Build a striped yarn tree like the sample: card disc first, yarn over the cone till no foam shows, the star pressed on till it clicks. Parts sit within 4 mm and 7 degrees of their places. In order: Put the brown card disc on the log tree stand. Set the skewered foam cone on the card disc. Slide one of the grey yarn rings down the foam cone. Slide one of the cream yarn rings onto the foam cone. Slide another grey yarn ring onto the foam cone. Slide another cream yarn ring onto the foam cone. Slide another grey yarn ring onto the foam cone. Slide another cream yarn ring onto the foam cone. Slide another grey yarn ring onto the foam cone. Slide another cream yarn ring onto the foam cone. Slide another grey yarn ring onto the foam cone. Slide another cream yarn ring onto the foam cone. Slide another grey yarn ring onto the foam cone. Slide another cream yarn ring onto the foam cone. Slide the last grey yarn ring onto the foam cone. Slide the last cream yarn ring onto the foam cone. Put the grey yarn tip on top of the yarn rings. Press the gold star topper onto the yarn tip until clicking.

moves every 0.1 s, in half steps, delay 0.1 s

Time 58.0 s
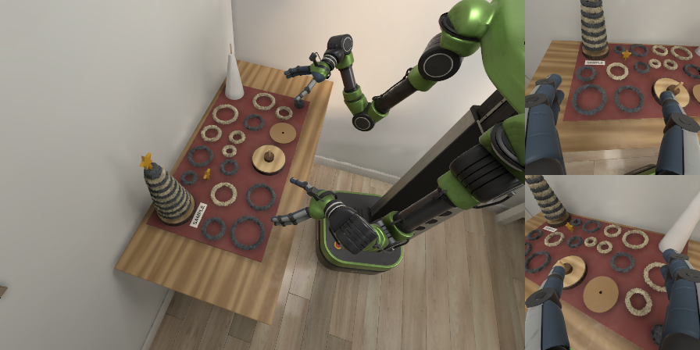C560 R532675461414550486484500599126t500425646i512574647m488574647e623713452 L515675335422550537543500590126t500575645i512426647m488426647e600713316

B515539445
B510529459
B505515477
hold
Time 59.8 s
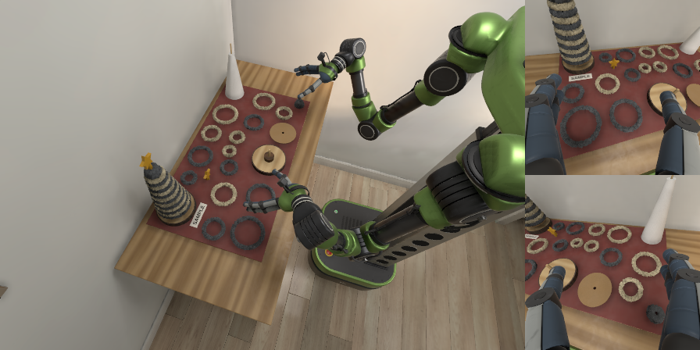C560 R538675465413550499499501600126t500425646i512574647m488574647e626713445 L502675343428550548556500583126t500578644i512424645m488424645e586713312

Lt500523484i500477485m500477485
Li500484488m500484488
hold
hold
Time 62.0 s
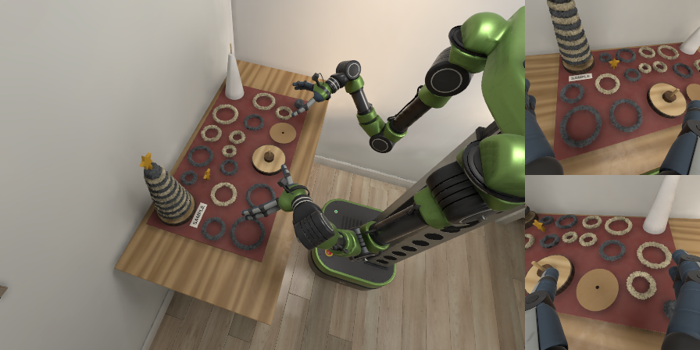C560 R534694454414550512512497599126t500420643i512580643m488580643e642718427 L502675343428550548556500583126t500603627i512399629m488399629e586713312

R479622433508522498500t500505502i500497502m500497502
R481608441508520498500t500517506i500487505m500487505
R486586452506516499500t500502501i500497501m500497501
R494554471t500496499i500501500m500501500
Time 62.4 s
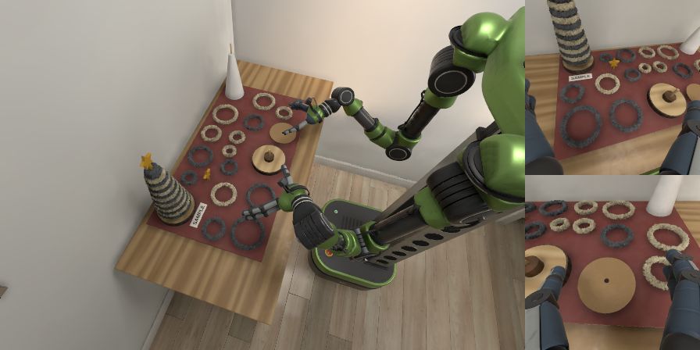C560 R531712445417550523523493597124t500431647i512572646m488572646e655718420 L502675343428550548556500583126t500603627i512399629m488399629e586713312

hold
R501510494
hold
hold
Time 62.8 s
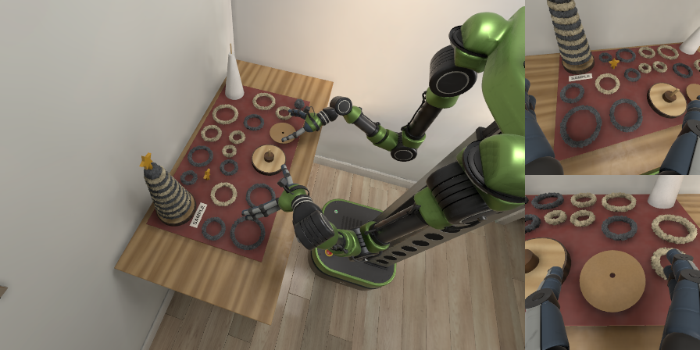C560 R530715443417550525525493597126t500422644i512577645m488577645e657718420 L502675343428550548556500583126t500603627i512399629m488399629e586713312

hold
R494520501
R488542503
R484558503
R484560503
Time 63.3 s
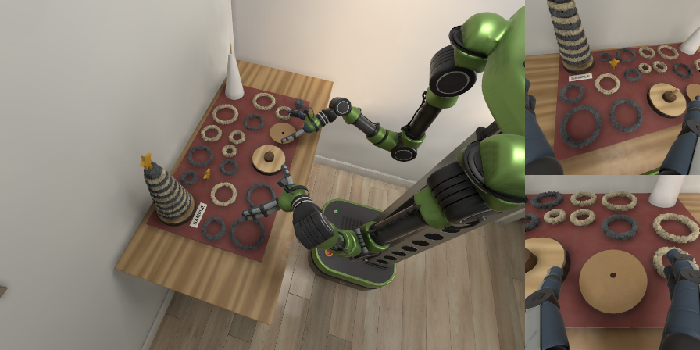C560 R529719443417550525524493597126t500422644i512577645m488577645e657718420 L502675343428550548556500583126t500603627i512399629m488399629e586713312

R489550504
R491540504t500505502i500495502m500495502
R494526501t500513502i500487502m500487502
Rt500512501
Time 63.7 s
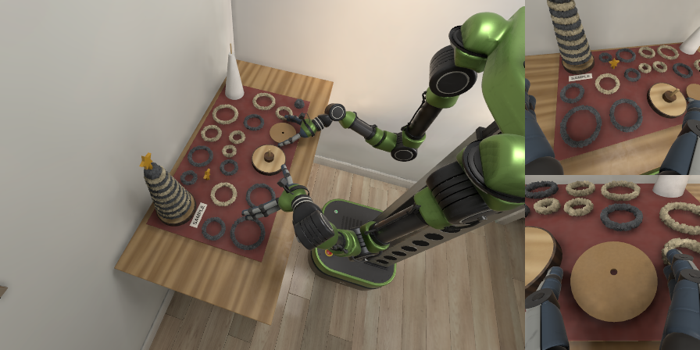C560 R527727444417550525524493597126t500424645i512575646m488575646e657718420 L502675343428550548556500583126t500603627i512399629m488399629e586713312

R500506500t500511500i500488500m500488500
Rt500498500i500489500m500501500
Ri500489500
R502496500t500505501i500501500m500494502
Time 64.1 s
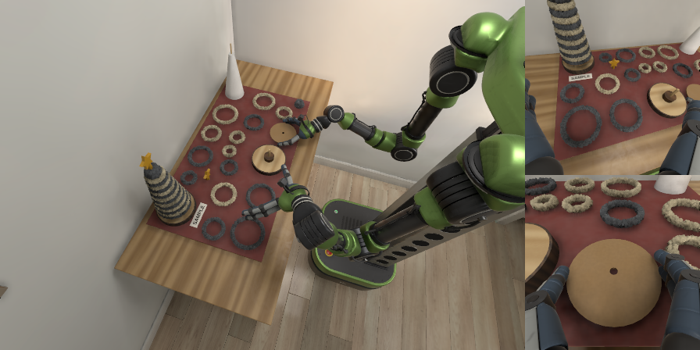C560 R526728444417550525524493597117t500431645i512559647m488570646e657718420 L502675343428550548556500583126t500603627i512399629m488399629e586713312

R502470498t500511502i500502501m500491502
R500440492m500491502
R496410472500498500500m500490502
R491394447500494500500i500499500
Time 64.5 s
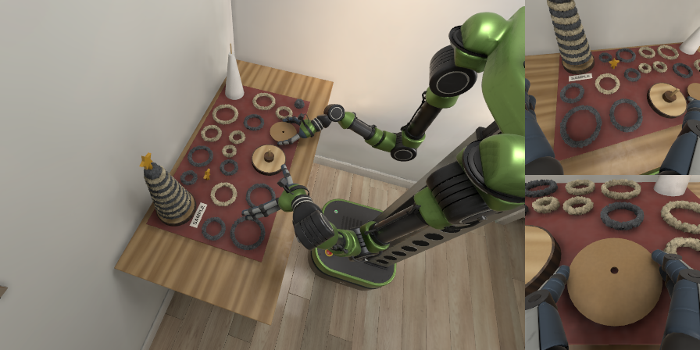C560 R526723443417550525524493597114t500434646i512559648m488570646e655718421 L502675343428550548556500583126t500603627i512399629m488399629e586713312

R485394421500492500500t500507501
R477400401500490500500
R465418387500490500500
R454436379500490502500
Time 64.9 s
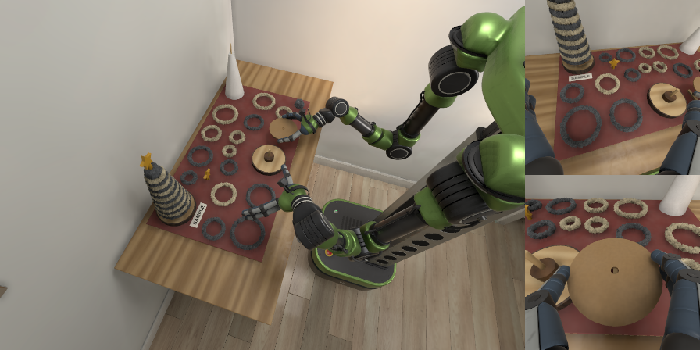C560 R524708431416550521521493598113t500434645i512558648m488570645e648718423 L502675343428550548556500583126t500603627i512399629m488399629e586713312

R439460378500490502500
R432482384500492502500
R441512406500494500500
R457532432500494500500
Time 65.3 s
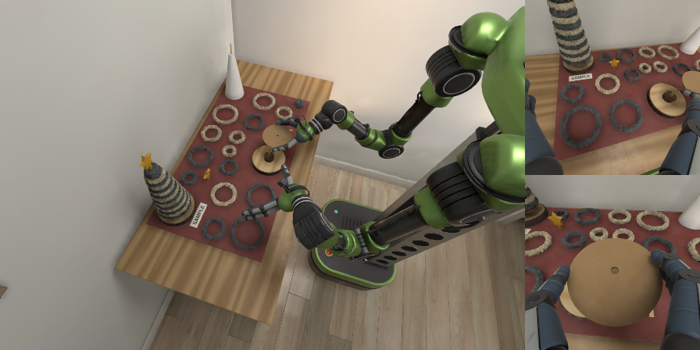C560 R514702413415550518516492598113t500434645i512558648m488570645e637718423 L502675343428550548556500583126t500603627i512399629m488399629e586713312

R475534460
hold
hold
hold
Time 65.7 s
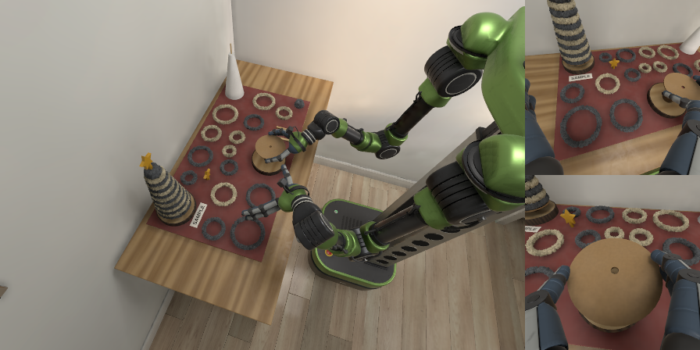C560 R510706406415550516514492599113t500434645i512558648m488570645e636718422 L502675343428550548556500583126t500603627i512399629m488399629e586713312

hold
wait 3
R503498503
hold
hold
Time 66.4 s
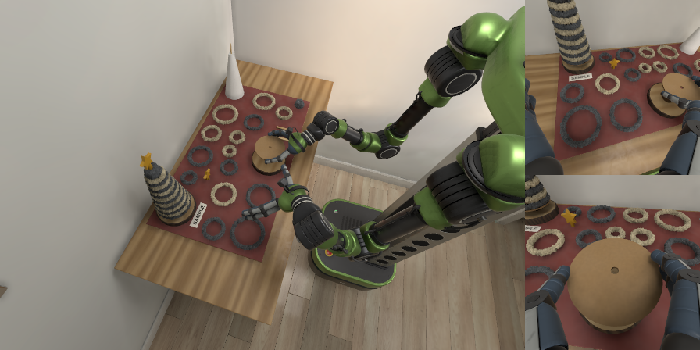C560 R510706406415550516514492599113t500434645i512558648m488570645e636718422 L502675343428550548556500583126t500603627i512399629m488399629e586713312

hold
hold
R502502500
R502506498498500500500
R501510496
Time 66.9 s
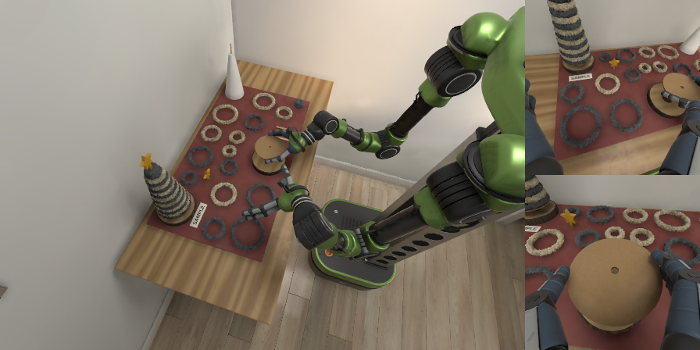C560 R510707406415550516514492599113t500434645i512558648m488570645e636718422 L502675343428550548556500583126t500603627i512399629m488399629e586713312

R501508496
R502508498
R502506500
R502506500
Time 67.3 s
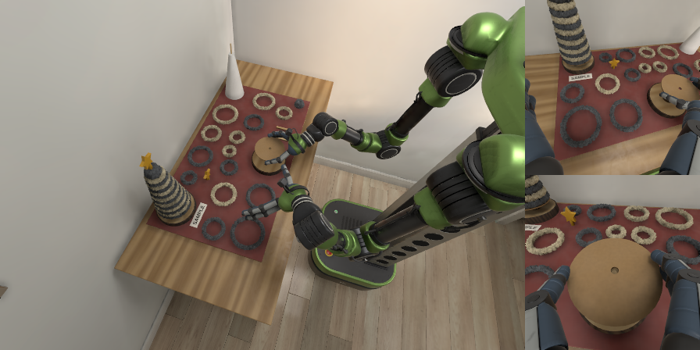C560 R510708405415550516514493599113t500434645i512558648m488570645e637718422 L502675343428550548556500583126t500603627i512399629m488399629e586713312

R502506502
R502506502
R502506502
R502506500
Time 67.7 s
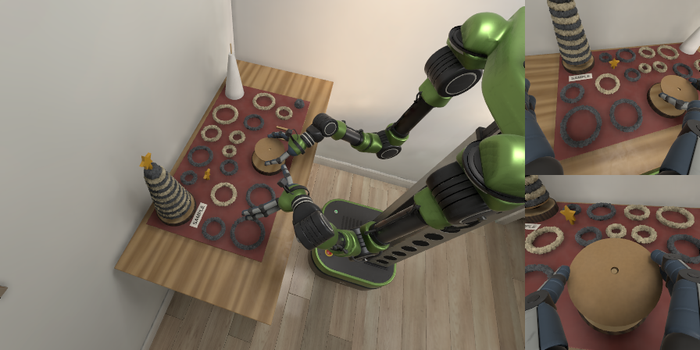C560 R510709406415550516514493599113t500434645i512558648m488570646e637718422 L502675343428550548556500583126t500603627i512399629m488399629e586713312

Rt500506502m500488503
hold
R502500502
hold
hold
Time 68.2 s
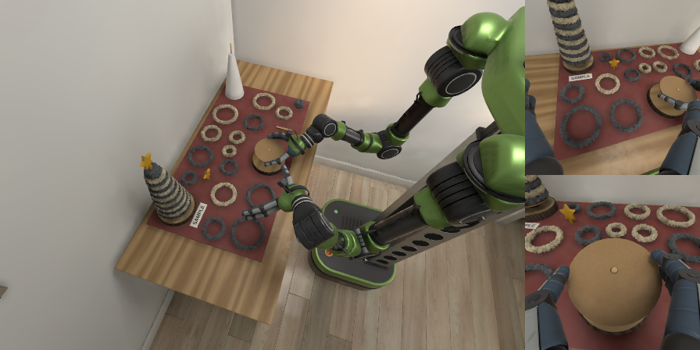C560 R510710406415550516514493599114t500433646i512558648m488569646e638718422 L502675343428550548556500583126t500603627i512399629m488399629e586713312

R502516502
R502530500
R502542500
R502544500
R502538502
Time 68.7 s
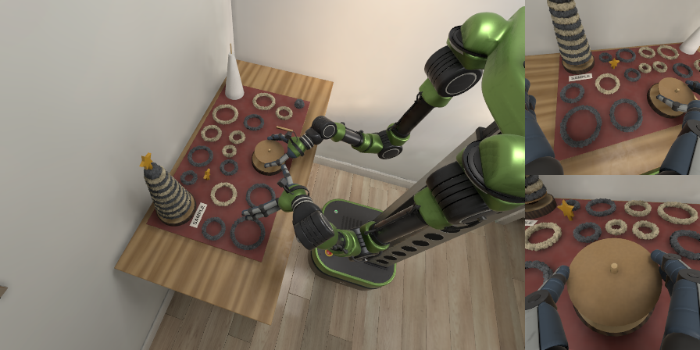C560 R510715405415550516514493599114t500433646i512558648m488569646e640718423 L502675343428550548556500583126t500603627i512399629m488399629e586713312

R502528502t500505501m500492502
R502518502t500502500m500497501
Rt500499500i500501500m500501500
R502504500t500498500i500503500m500502500
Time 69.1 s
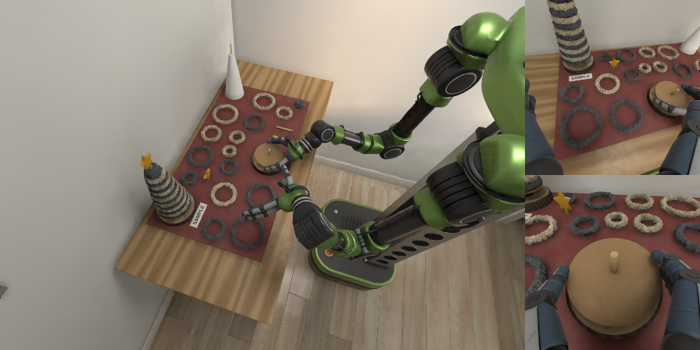C560 R510719406415550516514493599114t500433645i512558648m488570646e641718423 L502675343428550548556500583126t500603627i512399629m488399629e586713312

Rt500497500i500504500m500503500
R502500500t500496500i500505500m500504500
Rt500489497i500516497m500510497
Rt500490497i500517496m500507497
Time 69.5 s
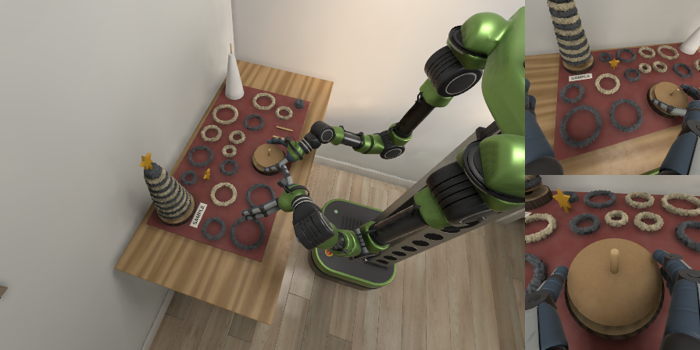C560 R510720405415550516514493599123t500428645i512563648m488574645e641718423 L502675343428550548556500583126t500603627i512399629m488399629e586713312

Rm500504498
hold
Ri500503499
R504494501t500499500
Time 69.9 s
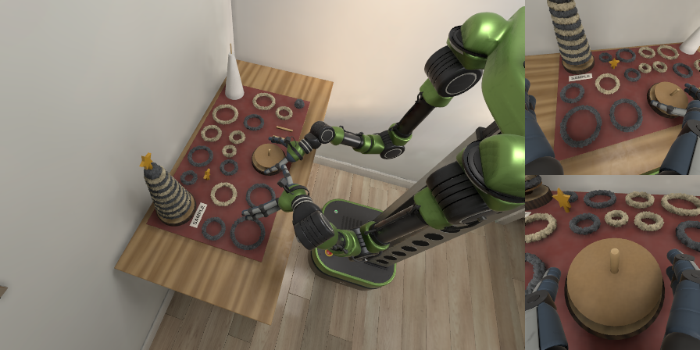C560 R510720405415550516514493599126t500420642i512579644m488580643e641718423 L502675343428550548556500583126t500603627i512399629m488399629e586713312

R511476506
R517452515500502502500
R503432540499504506500
R482424569500506508500
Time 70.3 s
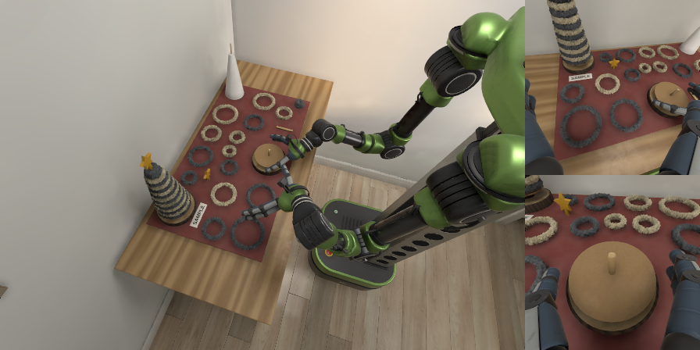C560 R511715407415549516515493599126t500419642i512580644m488580643e641718423 L502675343428550548556500583126t500603627i512399629m488399629e586713312

R461430596501506512500
R449442613501508514500t500506503i500494503m500497502
R447458624501508516500t500514503i500486503m500490504
R450472631501508516500i500486503m500489504
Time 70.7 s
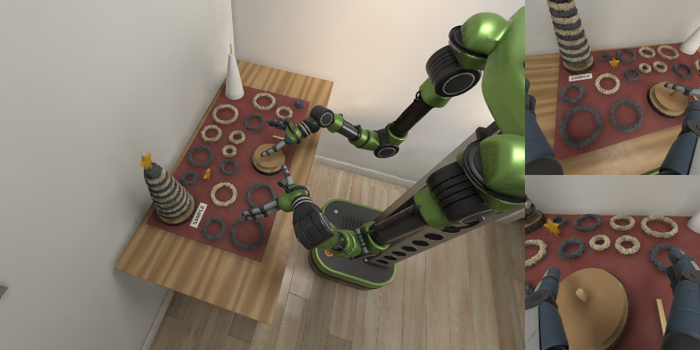C560 R504705423412544519519494598126t500424645i512575646m488577645e634717424 L502675343428550548556500583126t500603627i512399629m488399629e586713312

R456488638501506516500t500511501i500489501m500490502
R463500641501506516500t500512500i500488500m500488501
R465510642501504516500t500511500i500489500m500488500
R469516642501506516500t500505500i500496500m500489500
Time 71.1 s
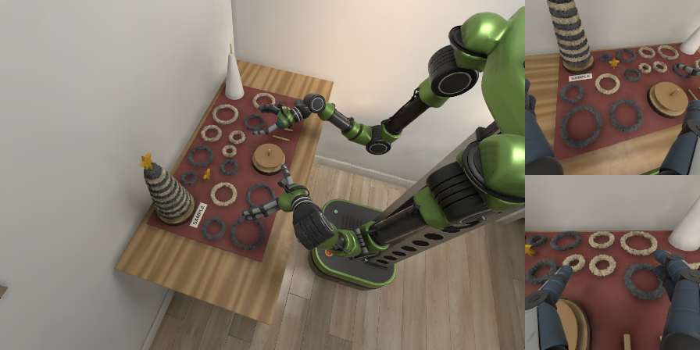C560 R497704444409536522522495598103t500440646i512558647m488562647e628716429 L502675343428550548556500583126t500603627i512399629m488399629e586713312

R471520643501504516500t500504500i500497500m500496500
R473522643503506516500m500496500
R473522643503504516500t500504500m500499500
R471520641501506516500t500501500m500498500
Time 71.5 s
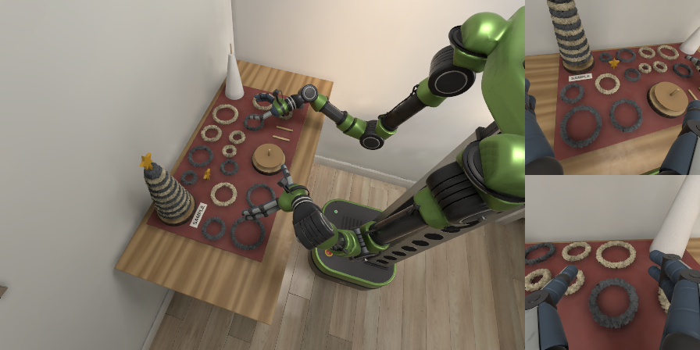C560 R491707466407528524524496597095t500444646i512556647m488556647e623715435 L502675343428550548556500583126t500603627i512399629m488399629e586713312

R469518642501506516500t500503500i500498500
R469518642501506516500t500499500i500499500
R469516642501504514500
R470516637501504514500
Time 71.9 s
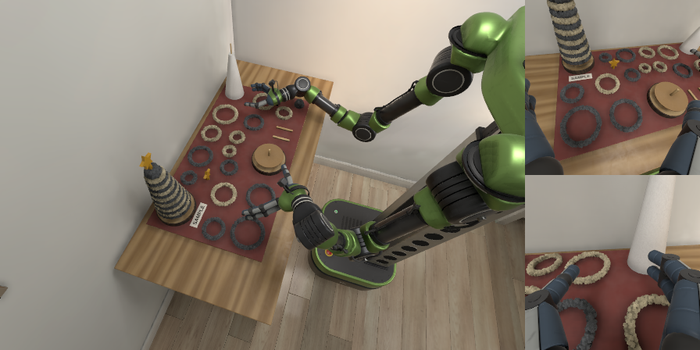C560 R486710487406520526527498596093t500445646i512555647m488555647e616711444 L502675343428550548556500583126t500603627i512399629m488399629e586713312

R475514622501504512500
R480512598500504510500
R487506564500504508500
R495502534
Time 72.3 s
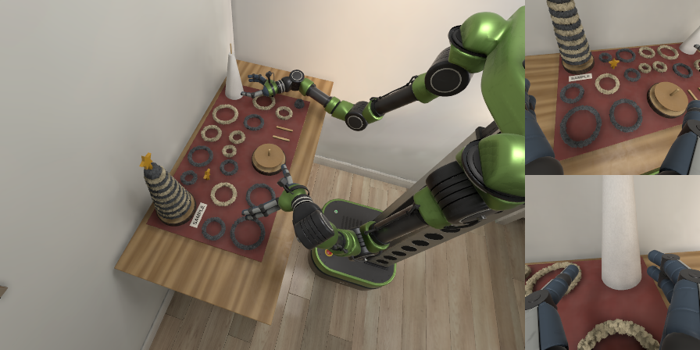C560 R482712504405515528528500596094t500444646i512555647m488555647e609705453 L502675343428550548556501583126t500603627i512399629m488399629e586713312

hold
hold
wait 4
R499498496
hold
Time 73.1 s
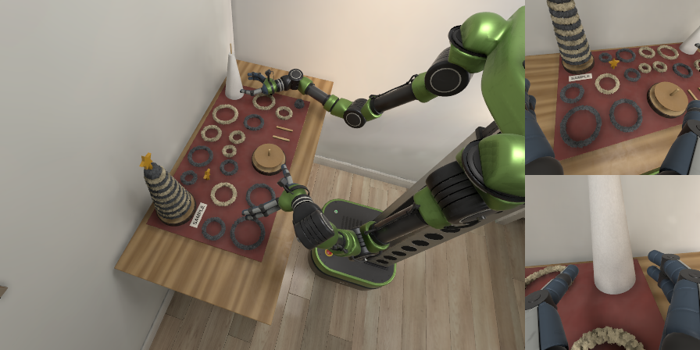C560 R481712506405514529529500596094t500444646i512555647m488555647e608704454 L502675343428550548556501583126t500603627i512399629m488399629e586713312

hold
hold
hold
R479500507
R454504514
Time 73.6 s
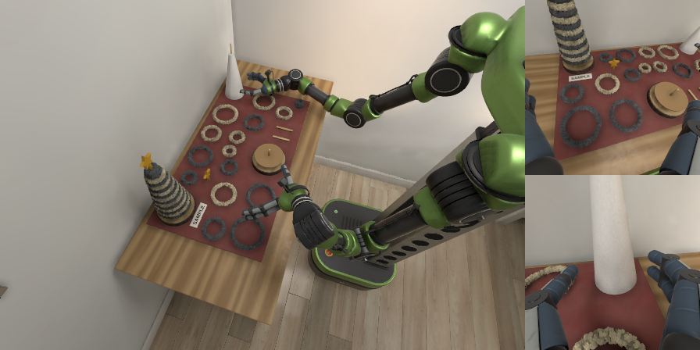C560 R481713506405514529529500596094t500444646i512555647m488555647e608704454 L502675343428550548556501583126t500603627i512399629m488399629e586713312

R435506520
R431508521
R441506519
R456504514t500504500i500496500m500497500
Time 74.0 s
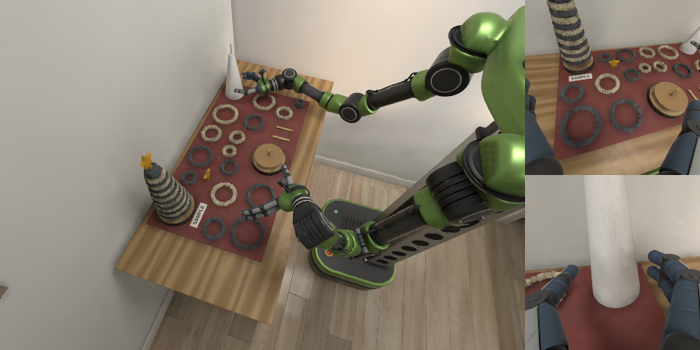C560 R472714509405514529529500596094t500444646i512555647m488555647e598696459 L502675343428550548556501583126t500603627i512399629m488399629e586713312

R473502508t500505500m500496500
R486500503i500496500m500496500
R494498501t500505500i500496500m500496500
Rt500505500i500495500m500496500
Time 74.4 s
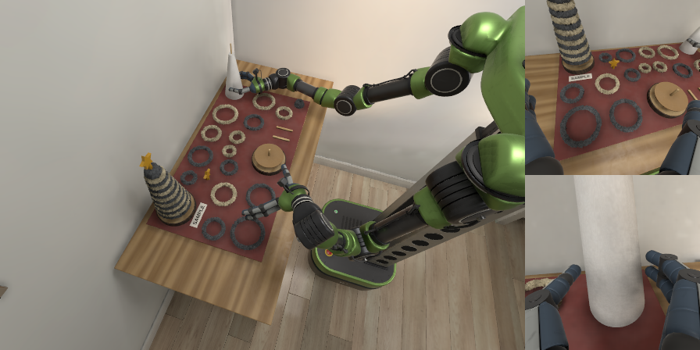C560 R467714510405514529529500596086t500449646i512551647m488552647e595692461 L502675343428550548556501583126t500603627i512399629m488399629e586713312

Rt500505500m500496500
Rt500505500i500495500m500496500
Rt500505500i500495500m500496500
Rt500505500i500495500m500496500
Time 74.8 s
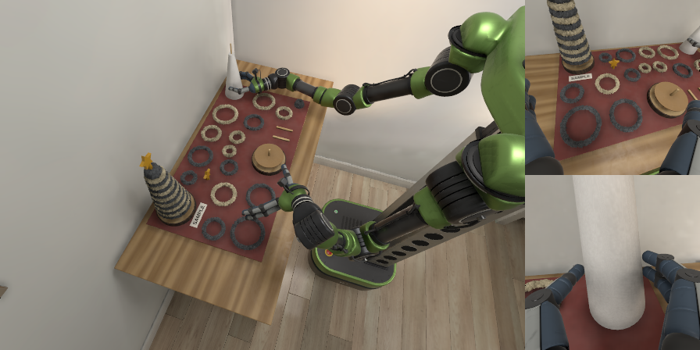C560 R467715510405514529529500596075t500454646i512546647m488547647e594692462 L502675343428550548556501583126t500603627i512399629m488399629e586713312

Rt500499500i500495500m500500499
Rt500501500i500499500
Rt500503500m500499500
hold
Ri500499500m500498501
R503492497i500498500
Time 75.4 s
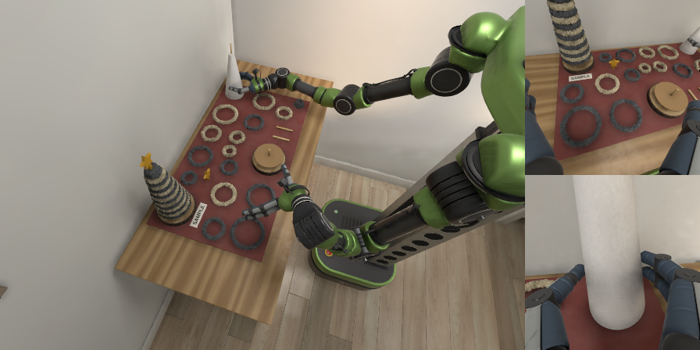C560 R467715510405514529529500596073t500456646i512544647m488547646e594692462 L502675343428550548556501583126t500603627i512399629m488399629e586713312

R504468491
R510440479500498500500m500498500
R522424448
R535420415500496500500
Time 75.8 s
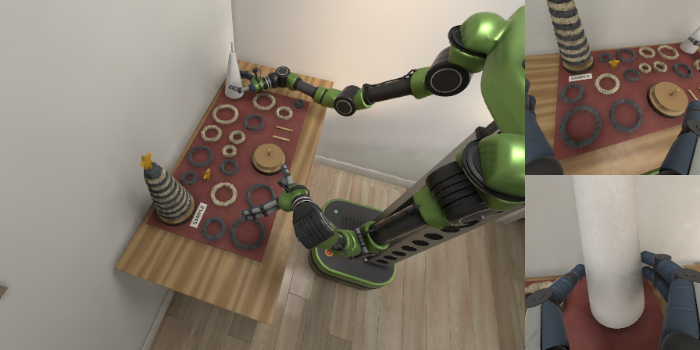C560 R467711509405514529529500596072t500456646i512544647m488547647e596693461 L502675343428550548556501583126t500603627i512399629m488399629e586713312

R547432384500496500500
R555444365
R560454358500496502500
R561460356500496502500
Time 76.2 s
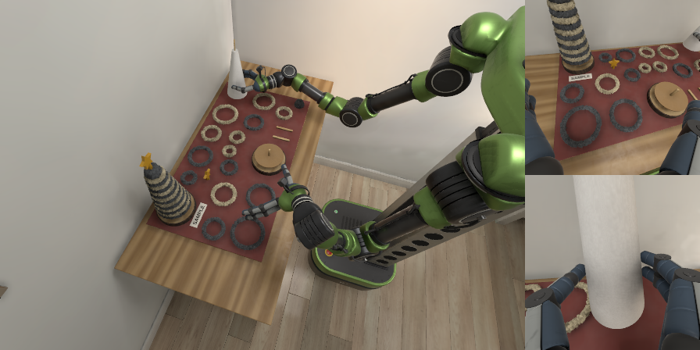C560 R474700492405515527527500596072t500456646i512543647m488547647e607705448 L502675343428550548556501583126t500603627i512399629m488399629e586713312

R561462356500494502500
R562464358
R564466357500494500500
R564468357
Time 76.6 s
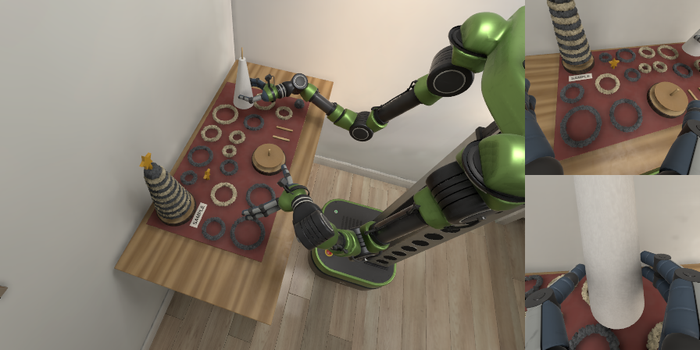C560 R483694470404514525525500597071t500457646i512543647m488546647e618712437 L502675343428550548556500583126t500603627i512399629m488399629e586713312

R563470356500496500500
R563470356500496502500
R563472356500496502500i500498500
R563474356500494502500m500498500
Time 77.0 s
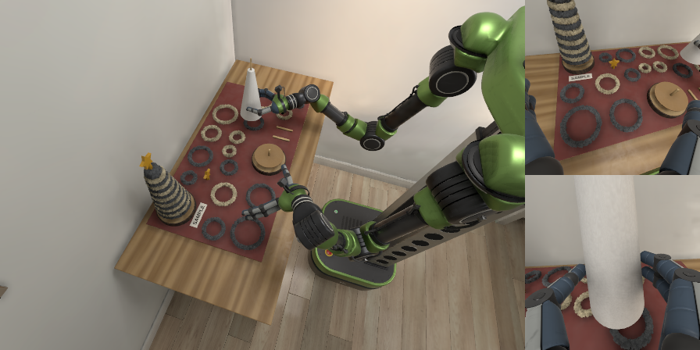C560 R493690448404514523523500597071t500457646i512543647m488546647e628716429 L502675343428550548556500583126t500603627i512399629m488399629e586713312

R563478356t500502500
R561482356500494500500
R561488356
R560496360500496500500
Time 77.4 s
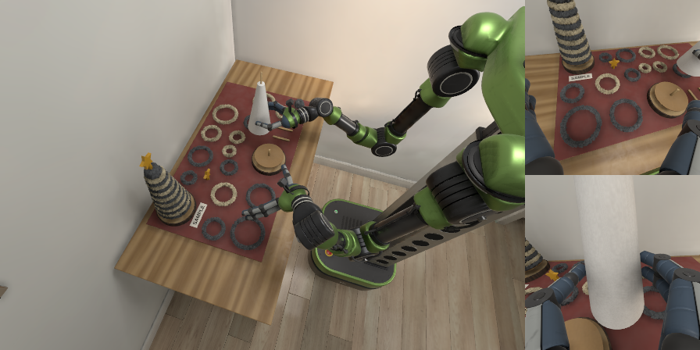C560 R502687426403514521521500598071t500457646i512543647m488546647e638718424 L502675343428550548556500583126t500603627i512399629m488399629e586713312

R552514382500496500500
R542528411
R525528446
R515518472
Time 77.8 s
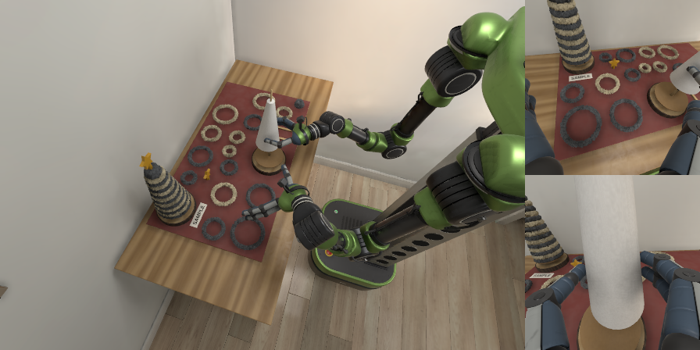C560 R510689408403514519519500598071t500457646i512543647m488546647e646718423 L502675343428550548556500583126t500603627i512399629m488399629e586713312

hold
hold
hold
hold
